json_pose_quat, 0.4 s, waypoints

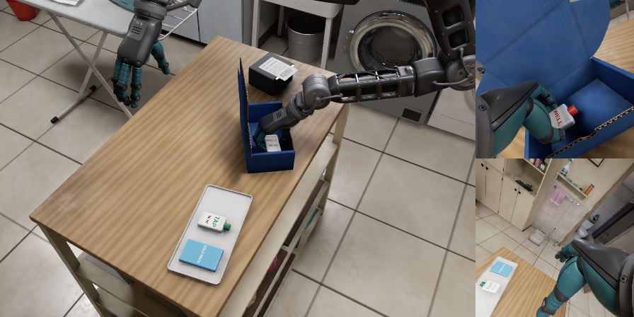R 466 -147 1258, 0 0 -100, 100 0 0, 96, tips 15 -12 123, 21 106 124, 4 106 125, -13 107 122. L 183 16 903, 0 -1 -100, -59 81 -1, 40, tips 15 -19 124, 21 -74 125, 4 -74 125, -13 -73 122. Base. Camera 983 369 1837, -56 -33 -76, -49 87 -1
{"right": {"position": [0.466, -0.147, 1.258], "rotation": [0.000, -0.707, -0.707, 0.000], "gripper": 0.096, "thumb": [0.015, -0.012, 0.123], "index": [0.021, 0.106, 0.124], "middle": [0.004, 0.106, 0.125], "ring": [-0.013, 0.107, 0.122]}, "left": {"position": [0.183, 0.016, 0.903], "rotation": [0.001, 0.310, -0.951, 0.006], "gripper": 0.040, "thumb": [0.015, -0.019, 0.124], "index": [0.021, -0.074, 0.125], "middle": [0.004, -0.074, 0.125], "ring": [-0.013, -0.073, 0.122]}, "base": [0.000, 0.000, 0.000]}

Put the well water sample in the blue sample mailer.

{"right": {"position": [0.466, -0.148, 1.258]}, "left": {"position": [0.186, 0.015, 0.864], "rotation": [-0.003, 0.305, -0.952, 0.005], "gripper": 0.025, "thumb": [0.015, -0.033, 0.122], "index": [0.021, -0.066, 0.124], "middle": [0.004, -0.070, 0.124], "ring": [-0.012, -0.071, 0.122]}}
